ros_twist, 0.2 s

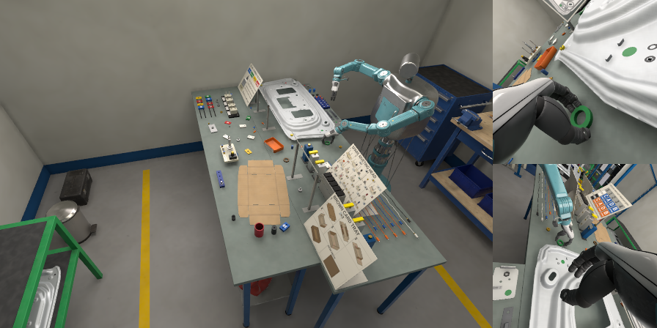R 413 -335 247, -1 0 -100, 62 78 0, 35, tips 15 22 124, 24 72 125, 6 72 125. L 565 -40 15, 0 -1 -100, -97 26 0, 41, tips 14 -17 124, 24 -73 125, 7 -73 125. Base. Camera 1672 1532 1466, -18 -70 -69, -97 25 0

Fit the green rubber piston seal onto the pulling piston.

right_twist: {linear: {x: 0.000, y: 0.000, z: 0.000}, angular: {x: 0.00, y: 0.00, z: 0.00}}
right_gripper: {position: 0.034}
right_thumb: {thumb_x: 0.000, thumb_y: 0.000, thumb_z: 0.000}
right_index: {index_x: 0.000, index_y: 0.000, index_z: 0.000}
right_middle: {middle_x: 0.000, middle_y: 0.000, middle_z: 0.000}
left_twist: {linear: {x: 0.000, y: 0.000, z: 0.000}, angular: {x: 0.00, y: 0.00, z: 0.00}}
left_gripper: {position: 0.026}
left_thumb: {thumb_x: 0.003, thumb_y: -0.002, thumb_z: 0.001}
left_index: {index_x: -0.005, index_y: -0.002, index_z: 0.001}
left_middle: {middle_x: -0.005, middle_y: -0.007, middle_z: 0.001}
cmd_vel: {linear: {x: 0.000, y: 0.000}, angular: {z: 0.00}}
